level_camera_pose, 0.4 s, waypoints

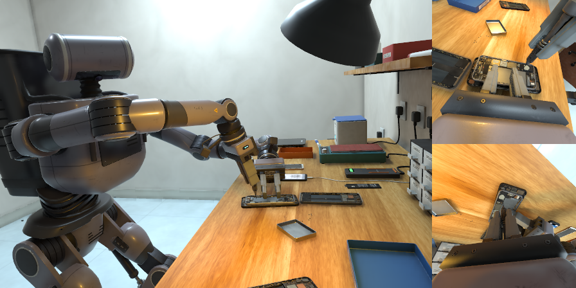R 77 259 827, 31 95 11, -39 2 92, 13. L 134 313 853, -11 49 -87, -99 0 13, 28. Camera 339, -2 18 98, 100 9 0
R519565457531595511461502592013 L533578463489549413401500513028

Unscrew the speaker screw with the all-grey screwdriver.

R519565459530594484543502590003 L533580463489550414401500513028
